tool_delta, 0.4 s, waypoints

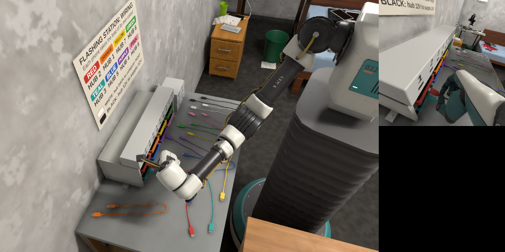R -122 899 557, -42 90 12, 28 0 96, 0, tips 17 37 107, 19 52 108, 7 43 73, -10 40 64, -21 39 58. Base. Camera 1768, 0 76 65, 100 0 0

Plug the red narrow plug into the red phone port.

R504497492500500500501t503520486i505482485m500500496r500500496l501500496 B500500500
